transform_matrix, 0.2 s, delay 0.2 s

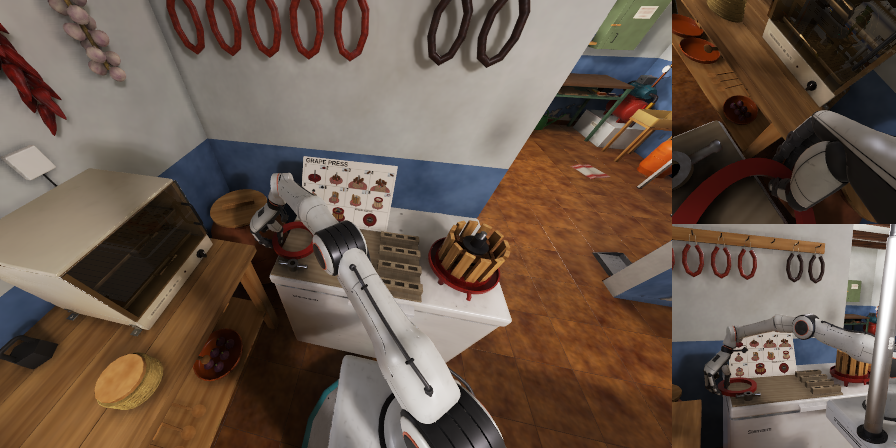R 574 567 875, 7 -16 -98, -37 91 -18, 19, tips 22 40 177, 34 80 178, 9 81 178, -14 59 80, -31 60 73. Base. Head 12 46. Camera 21 176 1636, 68 14 -72, 20 -98 0
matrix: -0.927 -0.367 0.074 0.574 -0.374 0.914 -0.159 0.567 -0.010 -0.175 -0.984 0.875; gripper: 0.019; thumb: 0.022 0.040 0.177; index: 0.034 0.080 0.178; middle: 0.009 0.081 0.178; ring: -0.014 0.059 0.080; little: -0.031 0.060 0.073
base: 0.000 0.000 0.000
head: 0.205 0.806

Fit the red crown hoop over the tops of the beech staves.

matrix: -0.927 -0.367 0.079 0.573 -0.375 0.912 -0.163 0.566 -0.012 -0.181 -0.983 0.885; gripper: 0.004; thumb: 0.026 0.078 0.163; index: 0.030 0.061 0.171; middle: 0.008 0.065 0.170; ring: -0.015 0.062 0.079; little: -0.030 0.060 0.072
head: 0.204 0.806
